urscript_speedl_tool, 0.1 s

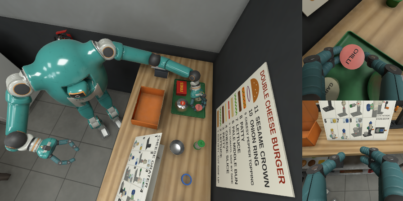R -357 757 96, 83 53 -17, -21 0 -98, 31, tips 0 -25 146, 12 24 147, -12 24 147. L 354 915 428, 27 78 -57, -91 1 -42, 41, tips 0 29 145, 12 -29 146, -12 -29 146. Base. Camera 959, 2 89 46, 100 -3 0

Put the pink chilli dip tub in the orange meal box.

speedl(in_tool([0.000, 0.000, 0.000, 0.00, 0.00, 0.00]), a=5) # right
rq_move(190) # right
set_thumb([0.000, 0.000, 0.000]) # right
set_index([0.000, 0.000, 0.000]) # right
set_middle([0.000, 0.000, 0.000]) # right
speedl(in_tool([0.045, 0.035, -0.192, 0.06, 0.00, -0.06]), a=5) # left
rq_move(202) # left
set_thumb([0.000, 0.000, 0.000]) # left
set_index([0.000, 0.000, 0.000]) # left
set_middle([0.000, 0.000, 0.000]) # left
set_base([0.000, 0.000, 0.00])
